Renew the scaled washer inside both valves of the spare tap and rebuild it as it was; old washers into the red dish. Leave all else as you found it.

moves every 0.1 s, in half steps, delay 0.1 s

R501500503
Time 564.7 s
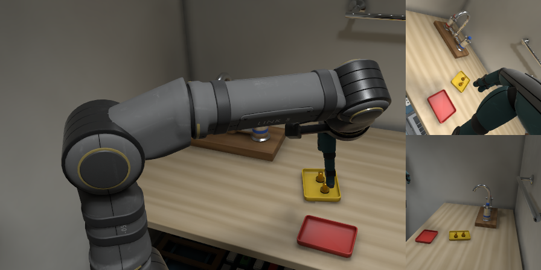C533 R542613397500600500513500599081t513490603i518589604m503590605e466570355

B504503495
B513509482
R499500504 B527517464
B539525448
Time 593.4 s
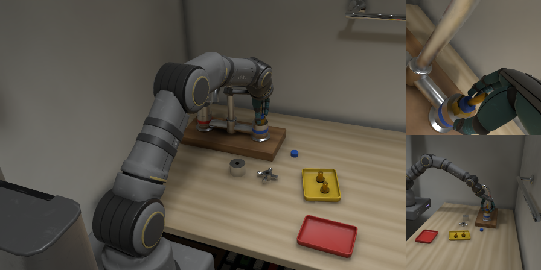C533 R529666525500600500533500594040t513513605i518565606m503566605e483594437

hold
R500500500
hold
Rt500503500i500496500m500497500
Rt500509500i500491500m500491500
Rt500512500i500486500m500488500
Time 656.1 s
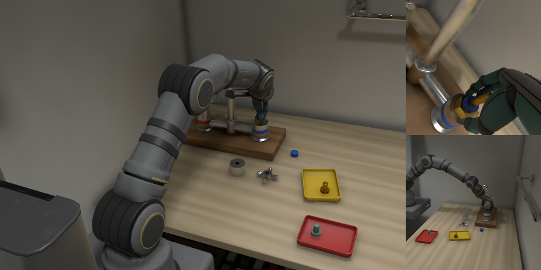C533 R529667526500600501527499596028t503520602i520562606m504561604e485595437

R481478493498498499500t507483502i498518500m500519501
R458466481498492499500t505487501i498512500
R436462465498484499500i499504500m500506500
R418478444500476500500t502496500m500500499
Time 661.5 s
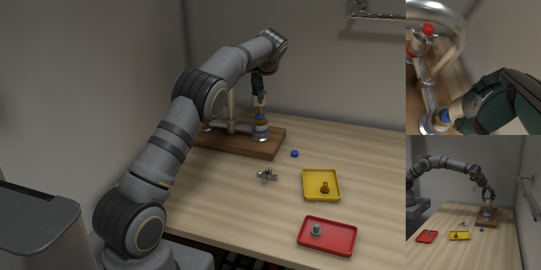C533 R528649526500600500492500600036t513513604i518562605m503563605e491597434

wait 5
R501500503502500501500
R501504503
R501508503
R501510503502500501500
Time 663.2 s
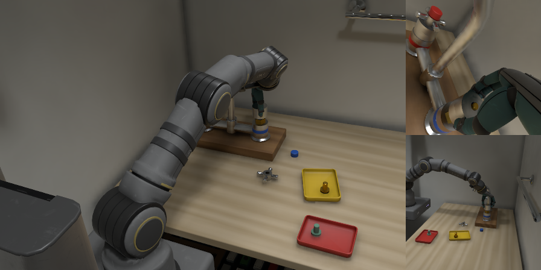C533 R528661526500600501492499600036t513513604i518562605m503563605e493599434

R500526500
hold
hold
hold
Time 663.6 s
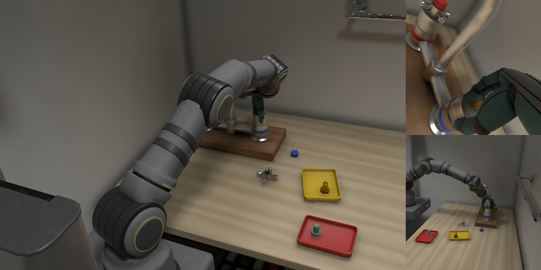C533 R528665526500600501492499600036t513513605i518562605m503563605e493600435

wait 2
R501498498500502500500t500506499i500496499m500498499
Rt501500500i500499500m500499500
R501498498500504500500t500499500i500501500m500501500
Rt500499500i500502500m500502500
Rt500498500i500503500m500503500
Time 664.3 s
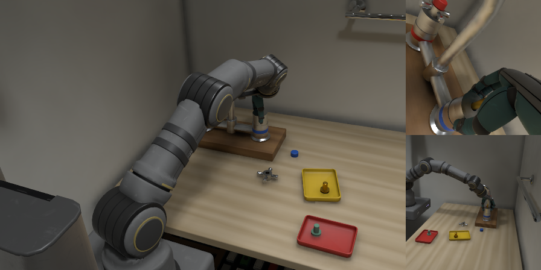C533 R528665526500600501493499600039t513511605i518562605m503563605e493600435

R502498501t500497500i500503500m500503500
R508488496t500492500i500509500m500508500
R517474489t500488500i500514500m500513500
R538456469500506500500t500485500i500518500m500517500
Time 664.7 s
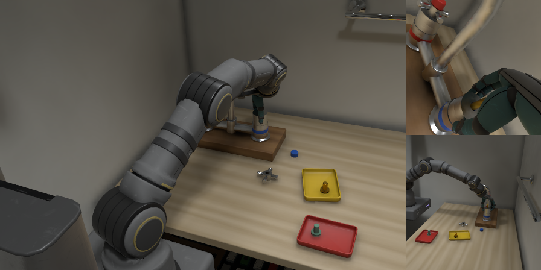C533 R528664526500600501494499600046t513508605i518567606m503567605e493600435

R559446447500514500500t500488500i500514500m500514500
R574462422500522500500
R574490403500528500500
R554528390498528499500
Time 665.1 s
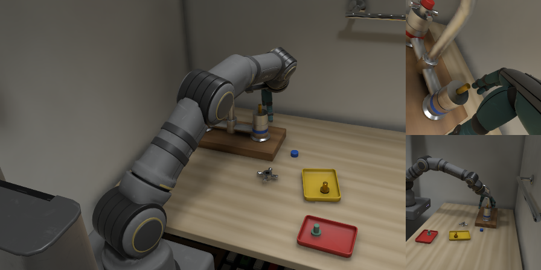C533 R535658520500600501499499600078t513494604i518586605m503584606e494596431

R527556387498528499500
R492576389497526501500
R467584395497526501500
R445588404497526501500
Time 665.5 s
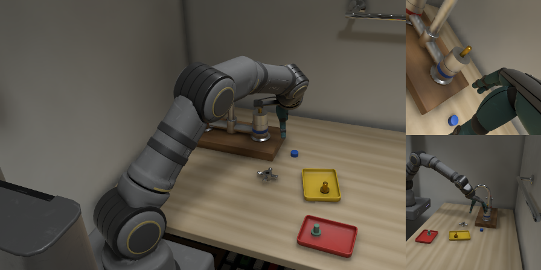C533 R542664503500600501514499599080t513493604i518586605m503585605e494588421

R431588414498524499500
R431576431498520499500
R441560450498516499500
R462536470
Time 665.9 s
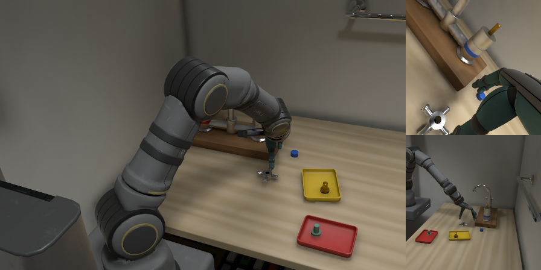C533 R533677490500600501527499596080t513493604i518586605m503585605e491583413

R480520484
hold
hold
R500500500
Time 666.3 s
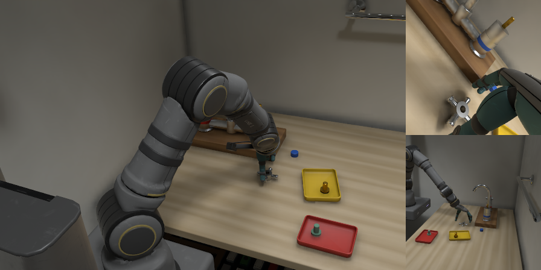C533 R528682486501600500531500595080t513493604i518586605m503585605e491582411

hold
R500502500t500504500i500499500m500498500
R501514503499498502500t500509500i500494500m500492500
R501528503499496502500t500513500i500490500m500488500
R501534503t500512500i500490500m500488500
R502532501t500510500i500490500m500489500
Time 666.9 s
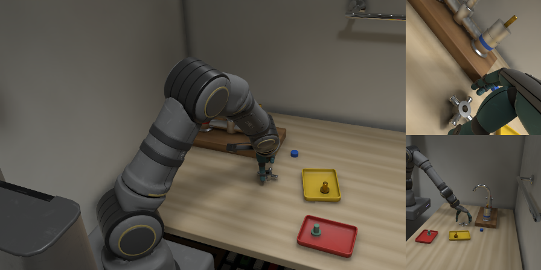C533 R528683486500600500531500595066t513501605i518580606m503579605e492583412

R500522500i500491500m500495500
Ri500501500m500500499
Rt500509500i500501500m500499500
Rt500511500i500501500m500497500
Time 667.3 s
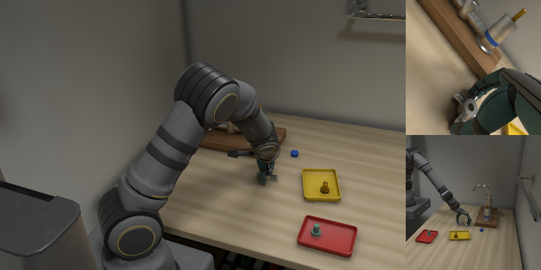C533 R528687486500600500530500596052t513507605i518570606m503573605e495585412

Rt500511499i500497500m501495500
Rt500511499i500496500m501492499
Rt500511499i500496500m501491499
Ri500496500m500489499
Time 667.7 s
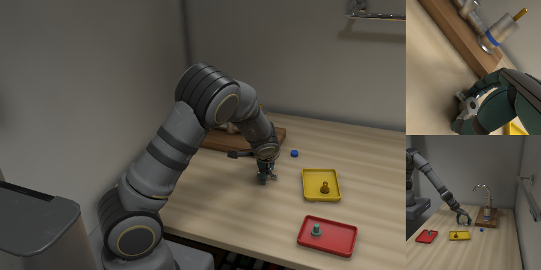C533 R528688486500600500530500596050t513510605i518570606m503576605e495586412

R502498501t499511499
R502486501
R502470501
R500440500
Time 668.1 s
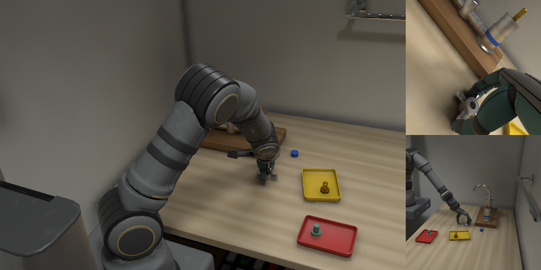C533 R528687486500600500530500596048t513510605i518566606m503575605e495585412

R499414504
R499394521
R499386544
R499386574
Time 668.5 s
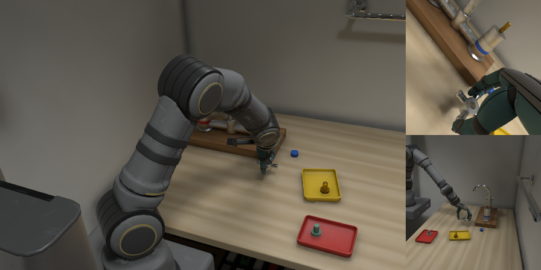C533 R528677486500600500530500596048t513510605i518566606m503575605e487580411

R500392597
R499398612
R500406621
R499422629
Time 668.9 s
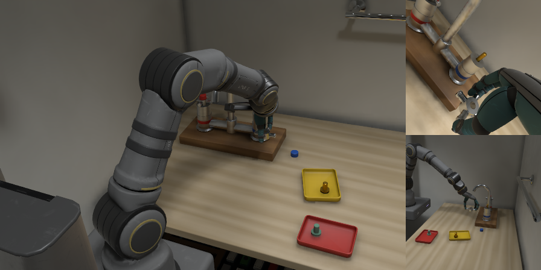C533 R528660499499600500529501596048t513510605i518566606m503575605e481579417

R498442631
R498472614
R499494589
R500506555503500499500
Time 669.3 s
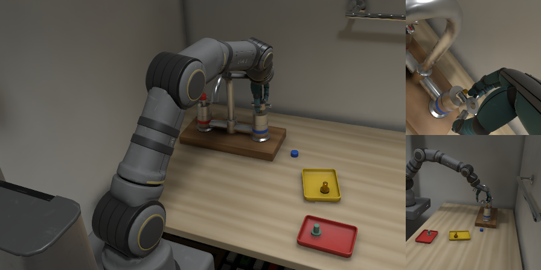C533 R527650519499600499530501596048t513510605i518566606m503575605e482586429

hold
hold
hold
hold
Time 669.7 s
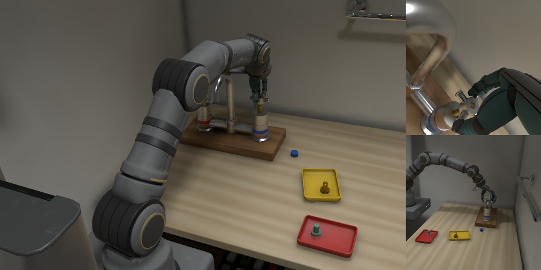C533 R527651526500600500530501596048t513510605i518566606m503575605e483591434

hold
R501500498502498501500
R501502496
R501504496
R501508496
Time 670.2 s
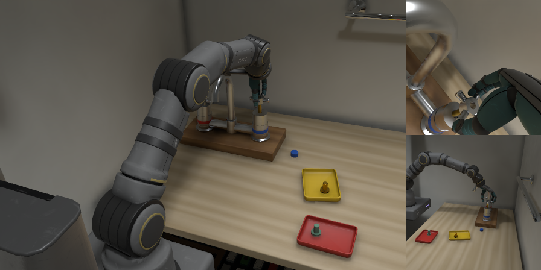C533 R527651526500600500529500596048t513510605i518566606m503575605e483590433

R501520498
R501532498t498511499m501490499
R500538500
R500538500
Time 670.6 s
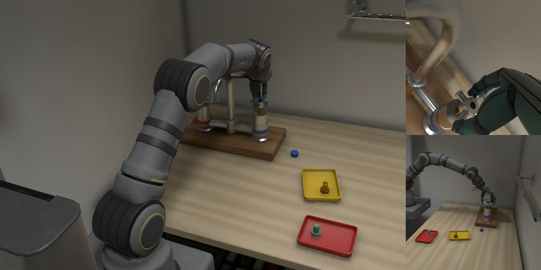C533 R527654525500600501529500596048t513510605i518566606m503575605e484591433

R500528500
hold
hold
hold
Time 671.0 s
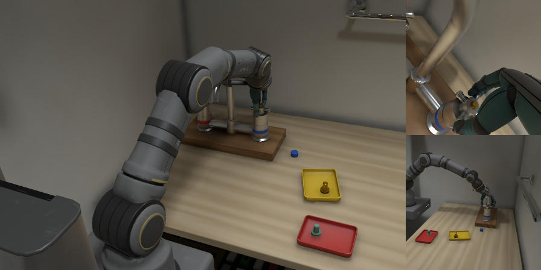C533 R527658525500600501529500596048t512510605i518566606m503575606e484592434

hold
R501500498500496500500t500508499m501492499
Rt500503500m500497500
R500498500500496500500t500499500i500501500m500501500
Rt500499500i500502500m500501500
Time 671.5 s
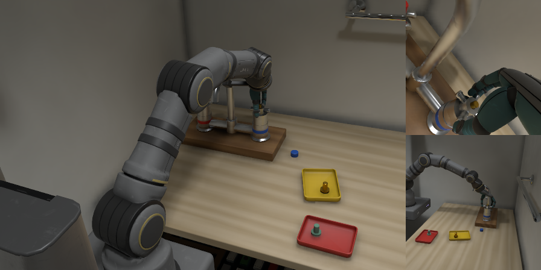C533 R527659525499600501527500596049t512509605i518566606m503576606e485592434

Rt500498500i500503500m500502500
Rt500498500i500503500m500502500
R501486498500502500500t500493500i500507500m500506500
R504474499t500492500i500511500m500506500
R516464502500498500500m500504500
